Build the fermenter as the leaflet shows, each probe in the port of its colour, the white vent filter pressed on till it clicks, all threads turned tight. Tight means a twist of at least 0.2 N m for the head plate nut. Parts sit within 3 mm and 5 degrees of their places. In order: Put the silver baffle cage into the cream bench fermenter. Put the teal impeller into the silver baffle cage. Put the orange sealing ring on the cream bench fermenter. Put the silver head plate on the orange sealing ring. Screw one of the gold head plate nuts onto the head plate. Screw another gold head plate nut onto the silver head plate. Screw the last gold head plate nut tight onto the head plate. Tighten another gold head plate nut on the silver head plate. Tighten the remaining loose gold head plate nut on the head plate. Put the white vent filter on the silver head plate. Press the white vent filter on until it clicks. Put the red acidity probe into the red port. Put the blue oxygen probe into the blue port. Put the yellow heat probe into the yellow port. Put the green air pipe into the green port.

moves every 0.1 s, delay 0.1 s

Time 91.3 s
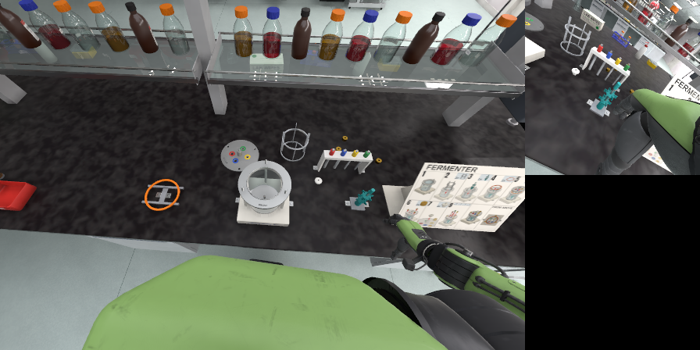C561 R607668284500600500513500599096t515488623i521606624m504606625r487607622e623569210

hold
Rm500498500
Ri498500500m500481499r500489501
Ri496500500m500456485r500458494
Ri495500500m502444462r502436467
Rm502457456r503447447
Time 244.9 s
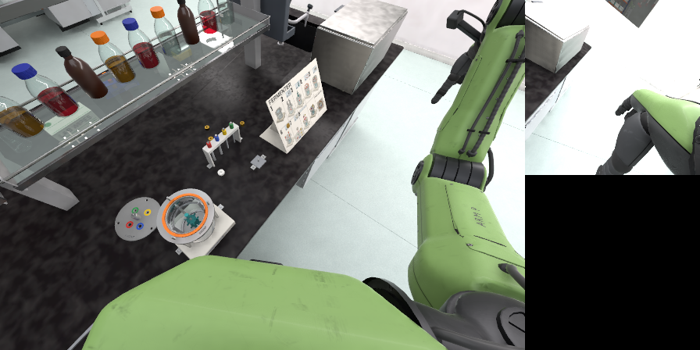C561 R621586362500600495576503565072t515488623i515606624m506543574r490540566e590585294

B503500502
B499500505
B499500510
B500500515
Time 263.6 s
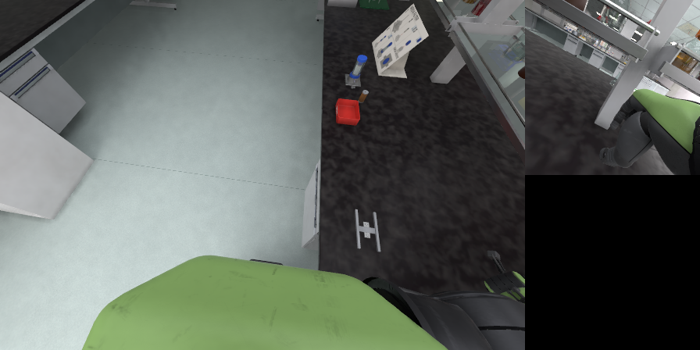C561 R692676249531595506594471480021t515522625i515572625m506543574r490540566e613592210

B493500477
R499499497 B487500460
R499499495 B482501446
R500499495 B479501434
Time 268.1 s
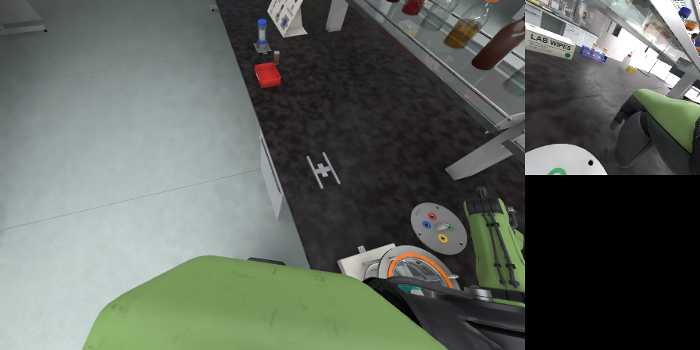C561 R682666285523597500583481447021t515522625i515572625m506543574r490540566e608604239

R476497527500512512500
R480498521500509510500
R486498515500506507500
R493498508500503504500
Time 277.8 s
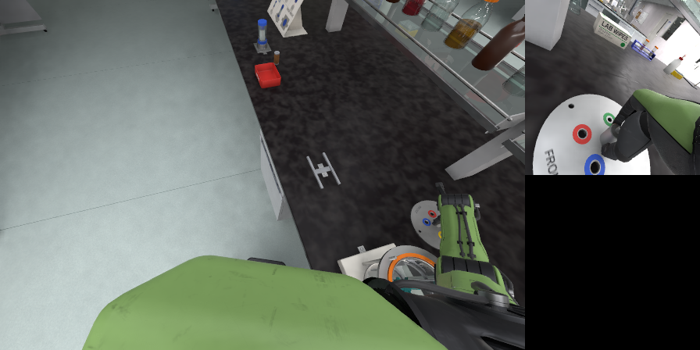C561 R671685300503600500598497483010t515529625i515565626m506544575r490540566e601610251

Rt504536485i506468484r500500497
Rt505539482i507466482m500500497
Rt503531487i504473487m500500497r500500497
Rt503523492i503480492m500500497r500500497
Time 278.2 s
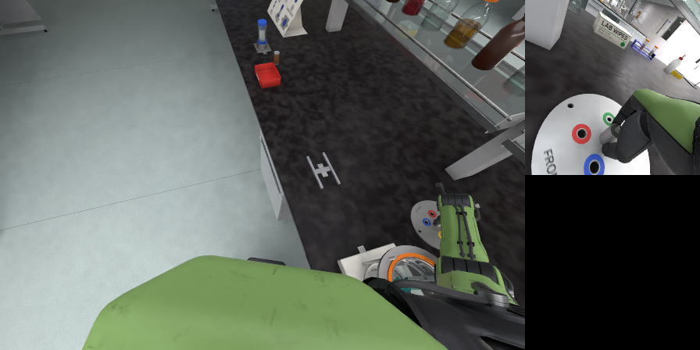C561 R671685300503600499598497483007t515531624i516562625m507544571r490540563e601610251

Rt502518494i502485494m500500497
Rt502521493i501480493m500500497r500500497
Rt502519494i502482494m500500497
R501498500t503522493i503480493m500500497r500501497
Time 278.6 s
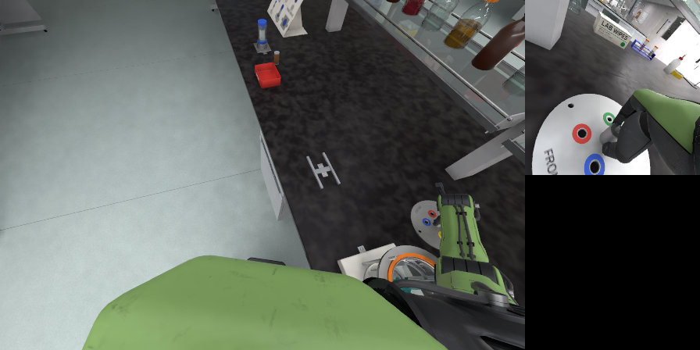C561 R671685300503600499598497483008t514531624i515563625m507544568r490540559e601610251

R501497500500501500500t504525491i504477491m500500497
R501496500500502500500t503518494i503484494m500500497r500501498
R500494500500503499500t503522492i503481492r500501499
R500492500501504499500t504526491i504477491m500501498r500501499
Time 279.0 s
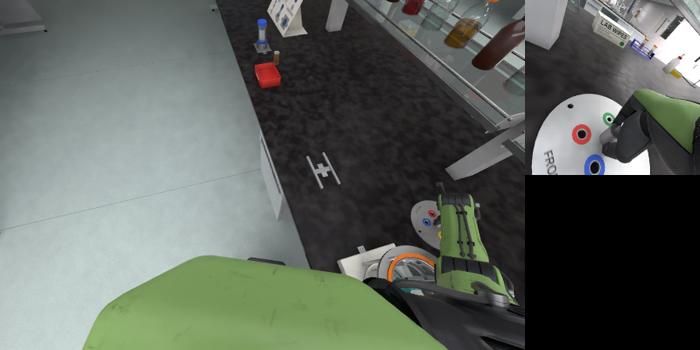C561 R671685300503600499598497481008t515530624i515563625m507544564r490541557e601610251

R501490501501504499500t505529488i505474488r500501499
R501489502500504500500t505532486i505472487r500501499
R501490503500504500500t506534484i506470485
R499491505501505500500t506523488i505477488
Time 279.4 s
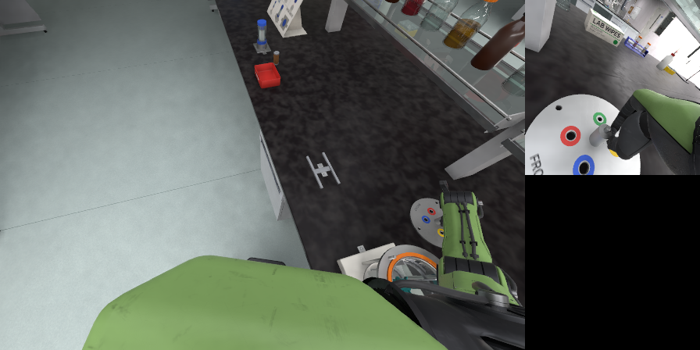C561 R671682300504600499597496475000t513544620i517552622m507545562r490543556e602609251

R498491505501505500500i504477487
R498490504500505500500t502492504i498507503m499498512r500497511
R498491503500505500500t503495504i499509503
R498493502500505500500t502497504i498509503
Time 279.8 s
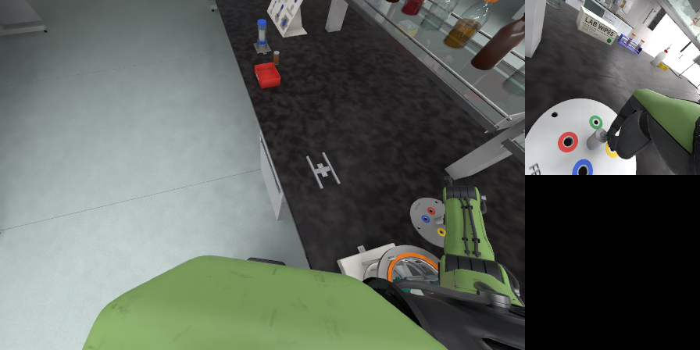C561 R671679300504600499595496469000t513543621i517554623m506543568r490541560e602609252

R499495501500504500500t502501502
R500496500500503500500t501503500i499500500
R501497499500502500500t503515494i503484495m500500498r500500498
Rt504527486i505471487m500500497r500500497
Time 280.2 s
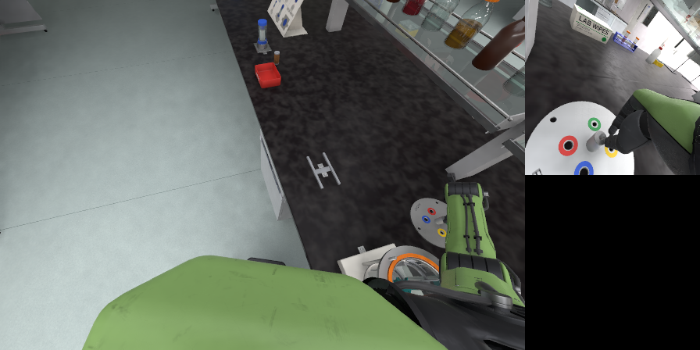C561 R671677300504600499593496463000t514542624i515561625m506543574r490540566e602608252

Rt505532481i507467482r500500497
R499500500m500500497r500500497
Rt501495502i499501501m500500503r500500502
Rt501491503i499505502m500500502r500500503
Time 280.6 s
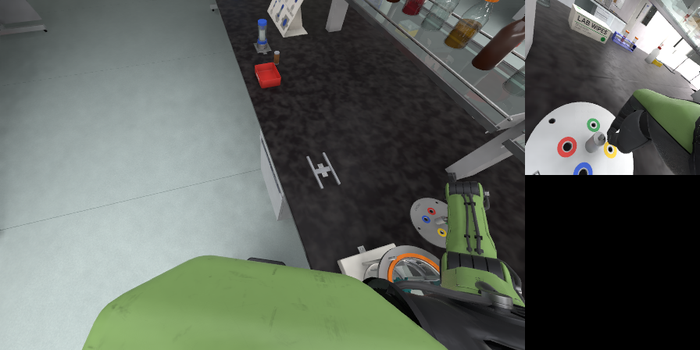C561 R671676300504600499593496463000t513548622i517555624m506543571r490540563e603608252

R498499496498501500500t501477502i499513502
R495498491495502501500t500476501i499516501m500501501
R493494486493504502500
R492491484492505502500t500491500i499507500m500500501
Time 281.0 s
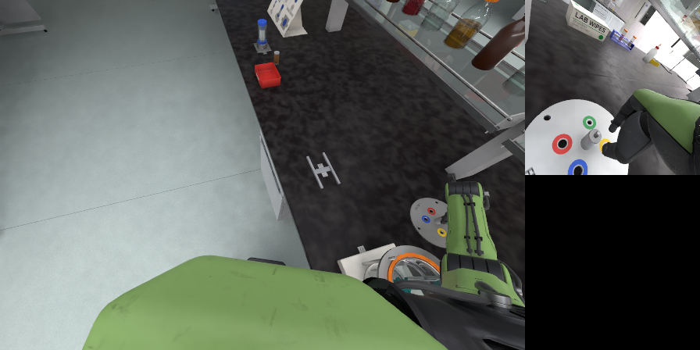C561 R670676298503600495592496461015t514526624i516569626m506544574r490540566e603608252

R494488489494505501500
R498487497497505501500
R503485509501504500500
R507485518505503499500t501501500
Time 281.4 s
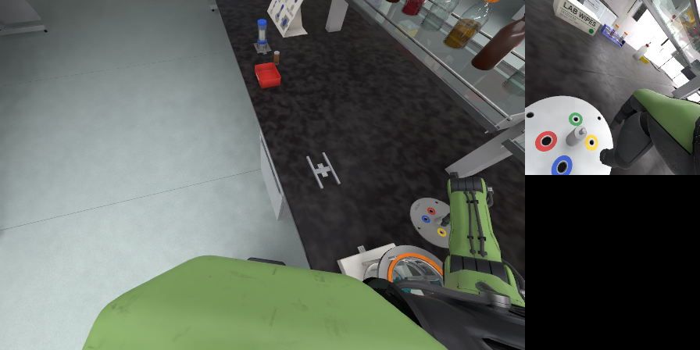C561 R668671295501599488589494455023t514521624i515573626m506543574r490540566e603607251

R508486520507503498500
R508488518507502498500
R505492512505501498500
hold
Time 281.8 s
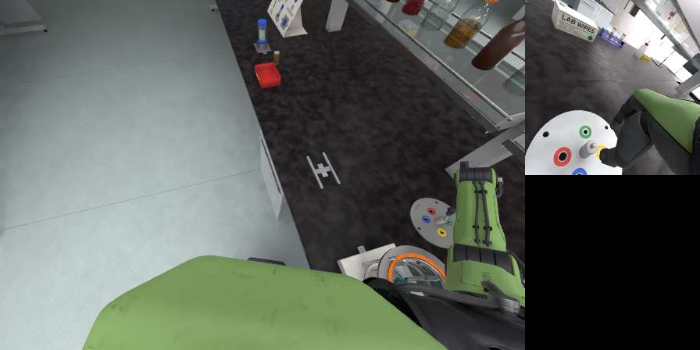C561 R671666302503600497588496452022t515521624i515573626m506543574r490540566e604605256

hold
hold
R500506500500497500500
R500512500500494500500
R499520499500489500500
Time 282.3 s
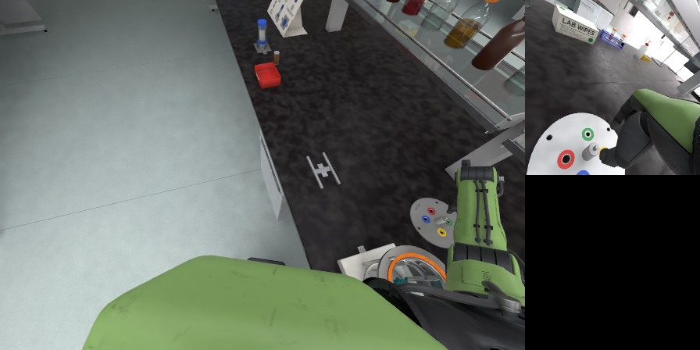C561 R672666303503600498588496453022t515522624i515573626m506543574r490540566e605604256

R499524500500486500500
R500527500500485500500
R500526500500485500500
R500523501500486500500
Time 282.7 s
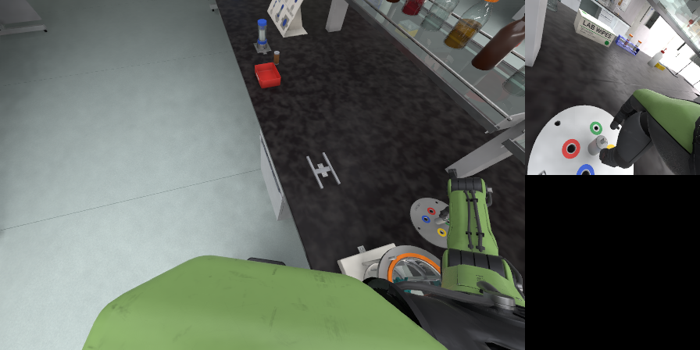C561 R672675303503600499595497469022t515522624i515573626m506543574r490540566e603607254

R499520500500487500500
R500515500500490500500
R500512500500492500500
R500506501
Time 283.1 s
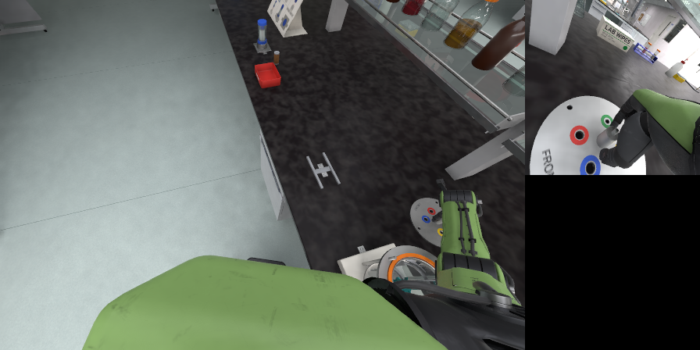C561 R671684303503600499599497487022t515522624i515573626m506543574r490540566e601609252

hold
hold
R500501499
hold
hold
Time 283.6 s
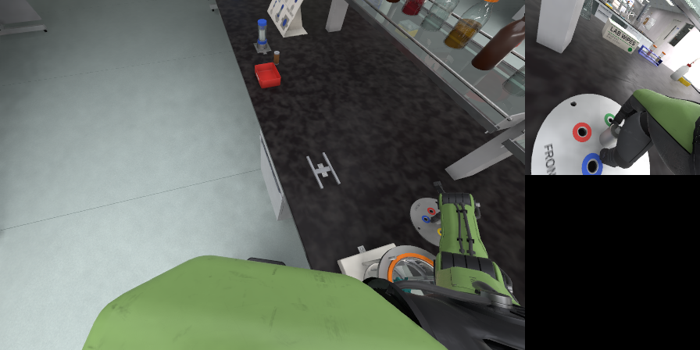C561 R672685303503600499599497490022t515521624i515573626m506543574r490540566e601609253

Rt500504500i500494500
Ri500493500
Rt500504500i500493500
Rt500505500i500493500
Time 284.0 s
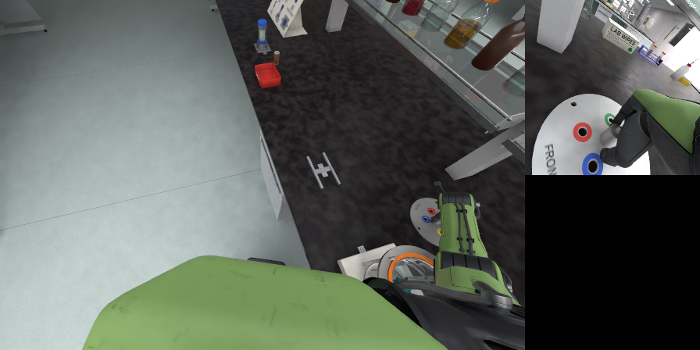C561 R672685303503600499599497490018t515523624i515568626m506543574r490540566e601609253

Rt500505500i500493500
Ri501493500
Rt500506500i500498499
Rt500506500i500498499
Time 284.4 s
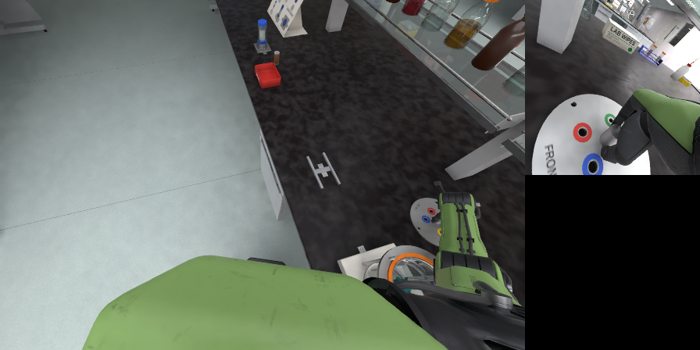C561 R672685303503600499599497490012t515526625i515563627m506543574r490540566e601609253

R499501499t500501500i500494499
Rt501514496i503480494m500500498r500500499
Rt503527490i506466486m500500497r500500497
Rt505536483i509458477m500500497
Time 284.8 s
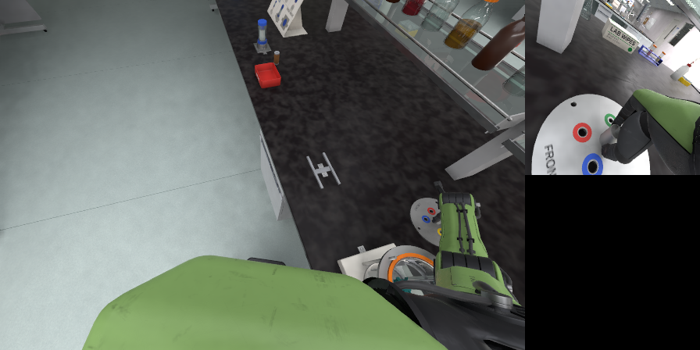C561 R672685303503600499599497490009t515529625i515561627m506543573r490540566e601609253

Ri509460478m500500497r500500497
Rt504537483i508460477m500500497r500500497
Rm500500497
R499500500500500500500m500500497r500500497
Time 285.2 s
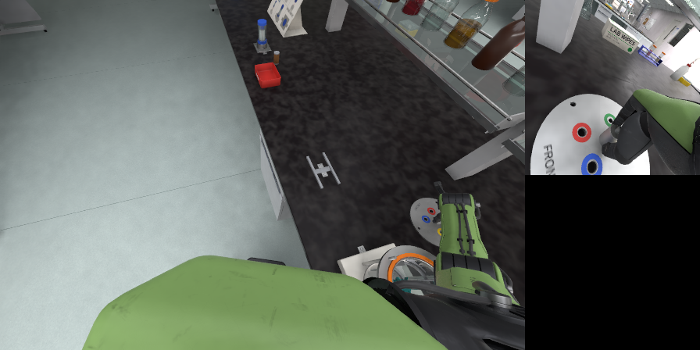C561 R672685303503600499599497490007t515530624i515561626m506544570r490540562e601609252

hold
Rm500500497r500501497
hold
hold
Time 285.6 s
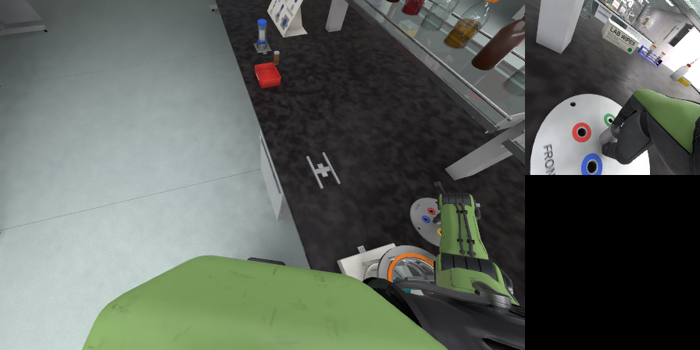C561 R672685303503600499599496490007t515530624i516561626m506544567r490541558e601610252

R499498500500501500500m500500497r500501498
R500496500500502500500
R500495500500503500500
R500492501501504500500m500501499r500502499
R500490501501504499500
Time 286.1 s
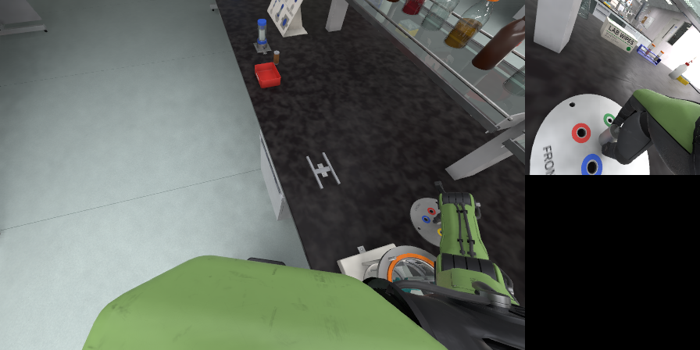C561 R671685302503600499599497488008t515530624i516560626m506544564r490542556e600609252

R500488502501503499500
R501487503500503499500
R500486503500504500500
R499481503500505500500
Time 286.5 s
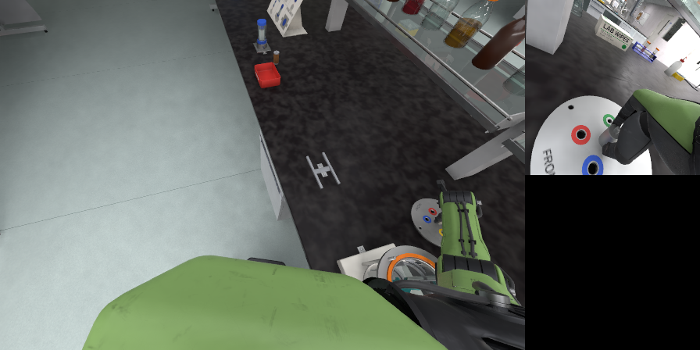C561 R671683302503600499599497483008t514529624i516560626m506545563r490544555e600609251

R499481502501505500500
R499484502501505500500t508536483i508461478e501498503
R496499500500504500500t508524488i505475484e500504501
R498504500499503500500t508514494i502490495
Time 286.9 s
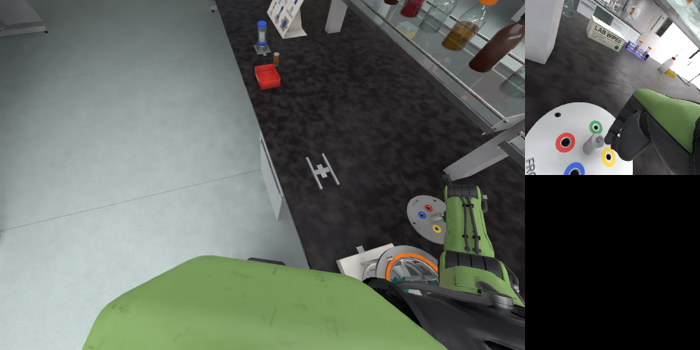C561 R672678304504600500597496476000t510550616i520533614m506545563r490544555e603608253

R501500500500503501500t505487508i496519511m500499511r500497511
R500497499t505488508
R498498499500501500500i497516508
Rt506491505
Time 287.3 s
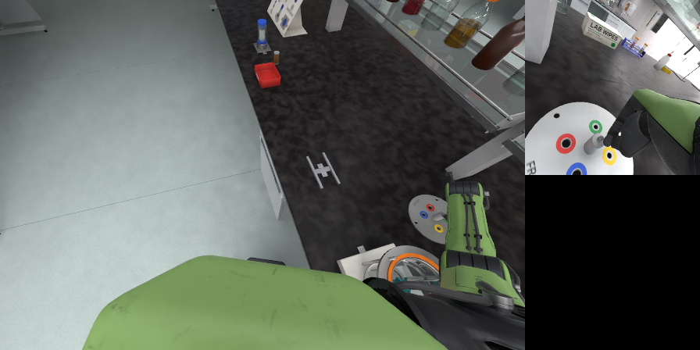C561 R672677303503600499596497472000t509549619i519538619m506543571r490541563e602608253

Rt507493504m500500501
Rt507495502i499508503
Rt507496502i500505502m500500498r500500498
Rm500500497r500500497
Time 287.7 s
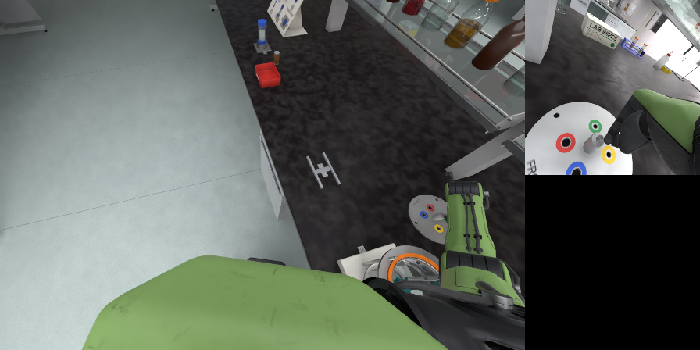C561 R672676303504600499596496472000t508548621i518542622m506544574r490541566e602608253

R498499497499501500500t506493502i500508503
R495498493496502501500t505485503i499517505m500499500r500499500
R493496488493503501500t503476503i499526505m500500502r500500502
R492492486492503502500t503474503i500528504m500500503
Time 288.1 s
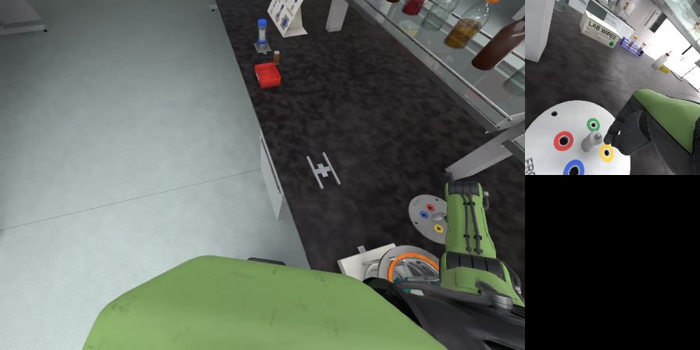C561 R671676302503600497596496471000t508547620i519542622m506544572r490541564e603608252

R493489489493504501500t503483501i498520501
R496486497497504501500r500500501
R501485507501504500500t502498501
R506484517505503499500i499501500
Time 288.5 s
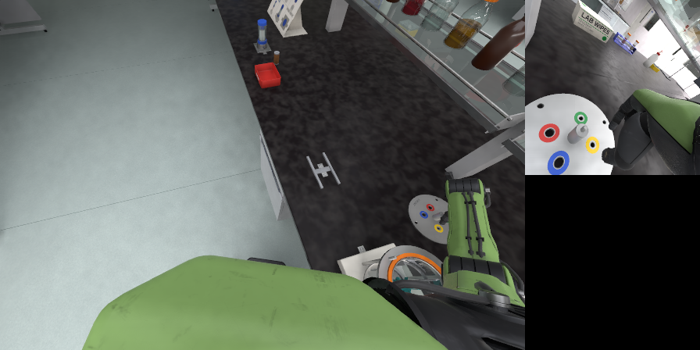C561 R668673297501599489594495467019t512523623i518570626m506544574r490541566e603608251

R507485521507502498500t501500501
R506487519507501498500t501500500i499500500
R504491513505501499500t502500500
R502496506
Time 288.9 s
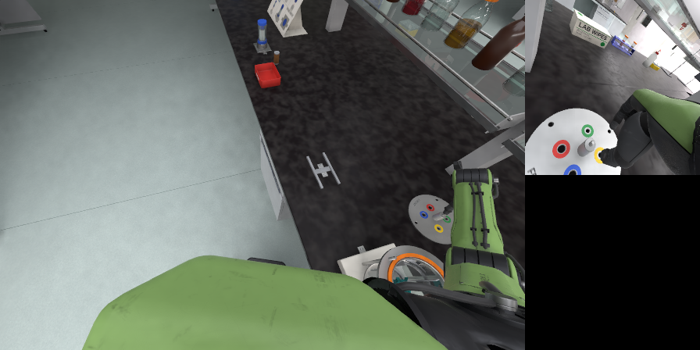C561 R671666305503600497593496463021t514522624i516572626m506544574r490540566e604605255

Rt501500500
hold
hold
R500505500500497500500
R500512500500494500500
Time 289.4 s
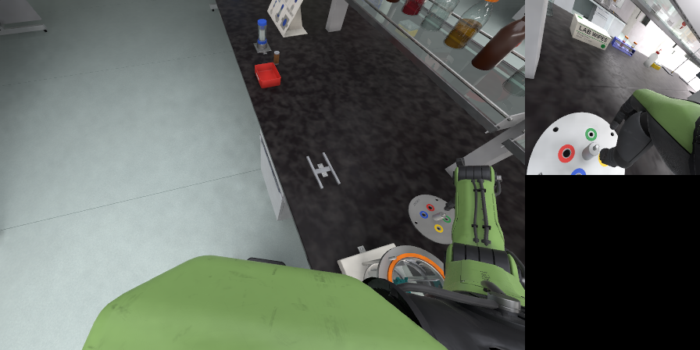C561 R671665307503600499593497463021t515521624i516572626m506544574r490540566e604605256

R499520500500490499500
R500524500500487499500
R500526500500486500500
R500526500500486500500
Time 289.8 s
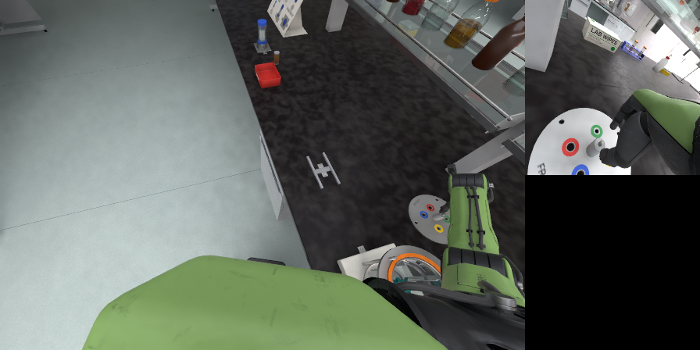C561 R671672306504600499597496475021t515522624i516572626m506544574r490540566e603607254

R499523501501487500500
R499520500501489499500
R500516500500491500500
R500512499500493500500
